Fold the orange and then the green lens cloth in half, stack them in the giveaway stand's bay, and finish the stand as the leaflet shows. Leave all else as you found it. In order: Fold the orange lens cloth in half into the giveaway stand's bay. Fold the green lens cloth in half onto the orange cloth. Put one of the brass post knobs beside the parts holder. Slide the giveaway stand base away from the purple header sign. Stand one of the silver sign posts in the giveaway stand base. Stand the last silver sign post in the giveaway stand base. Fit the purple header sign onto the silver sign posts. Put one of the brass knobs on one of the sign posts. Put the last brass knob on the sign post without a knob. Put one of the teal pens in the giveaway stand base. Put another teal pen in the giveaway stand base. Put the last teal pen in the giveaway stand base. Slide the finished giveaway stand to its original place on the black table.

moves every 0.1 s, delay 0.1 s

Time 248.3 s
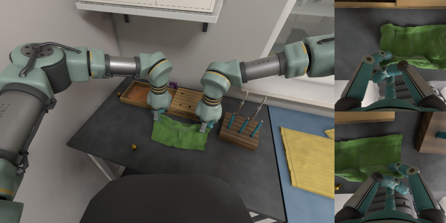C547 R537621340500600501562501422014t500528601i506501644m490505647e594531314 L493621354500600501598500520014t500472601i506499645m491495647e431545324 E499547

hold
R500493498500495500500 L499493498500504500500t500500501
R500486497500490500500t500500498 L499486498500509500500
R499474496500480500500 L498474497500518500500
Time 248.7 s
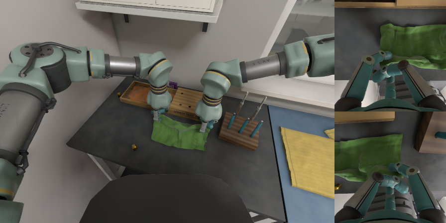C547 R537620340500600501563500422014t500528603i506501644m490505647e594530314 L493620354500600500598500519014t500471602i506499645m491495647e431544324 E499547

R499464495499473500500 L497464495500525500500t500500499
R499457494499467500500 L497457494500530500500
R499456493499466500500t500500501 L497456494499531500500
R499463494499471500500 L497463495499526500500
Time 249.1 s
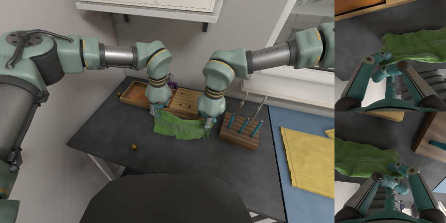C547 R536611338500600501581500441014t500528601i506501644m490505647e595523311 L493611353500600500600500495014t500471602i506499645m491496647e430537323 E499547

R499472496499478500500t500500502 L498472496499520500500
R500484497499487500500t500500501 L498483498t500500501
L499491499500506500500
R500497499500498500500
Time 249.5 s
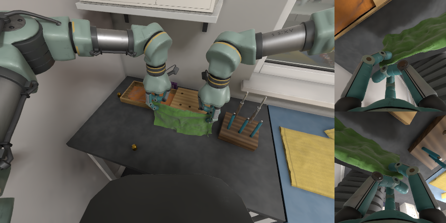C547 R536601337500600500594500466014t500528603i506501644m490505646e596517308 L492601352500600500595500470014t500471601i506499645m491496647e430530322 E499547

R499498499t500500499
Rt500500498
Lt500500499
hold
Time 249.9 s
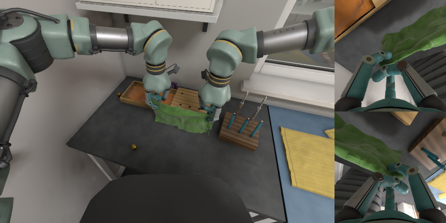C547 R536600337500600500595500468014t500528602i506501644m491505646e596517308 L492600352500600500595500468014t500472602i506499645m491496647e430529321 E499547

Rt500500501
hold
Rt500500502
Lt500500501
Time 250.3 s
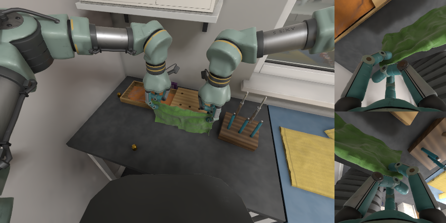C547 R536600337500600500595500468014t500529601i506501644m491505646e596517308 L492600352500600500595500468014t500471601i506499645m491496647e430529321 E499547

hold
hold
Rt500500499
Rt500500498
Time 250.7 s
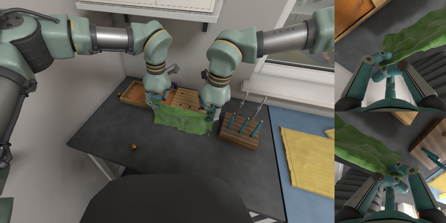C547 R536600337500600500595500468014t500528603i506501644m491505646e596517308 L492600352500600500595500468014t500471602i506499645m491496647e430529321 E499547

Lt500500499
Lt500501498
Rt500500501
hold
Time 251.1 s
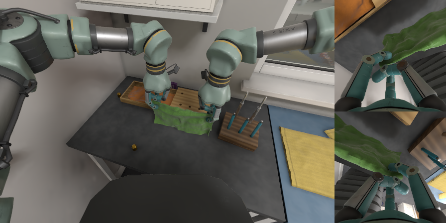C547 R536600337500600500595500468014t500529601i506501644m491505646e596517308 L492600352500600500595500468014t500472601i506499645m491496647e430529321 E499547

Lt500500501
Rt500500501
Lt500499502
hold
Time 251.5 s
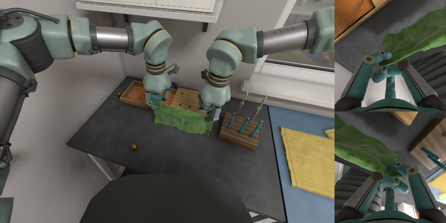C547 R536600337500600500595500468014t500529602i506501644m491505646e596517308 L492600352500600500595500468013t500472601i506499645m491496647e430529321 E499547

Rt500500499
Rt500499498
Lt500500499
Lt500501498
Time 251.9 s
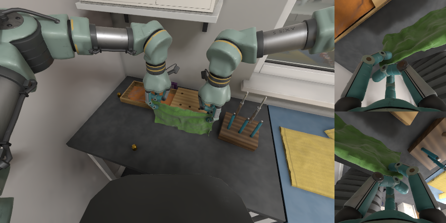C547 R536600337500600500595500468013t500528601i506501644m491505646e596517308 L492600352500600500595500468014t500471602i506499645m491496647e430529321 E499547

hold
Rt500501501
R496498501t500501502 L495499501
R489498504 L489499504t500499501
R476498510 L476499511t500499502
R462498518 L462498518
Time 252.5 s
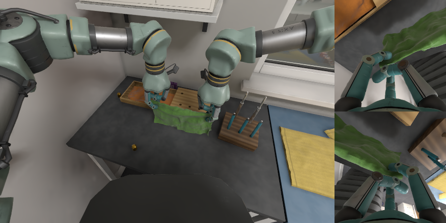C547 R535600338500600500595500468014t500529602i506501644m491505646e595517309 L491600353500600500595500468013t500472601i506499645m491496647e429529321 E499547

R450498524t500500499 L450498525
R442498528t500499498 L442498529500501500500
R438498530500501500500 L438498531t500500499
R437498530 L437498532t500501498
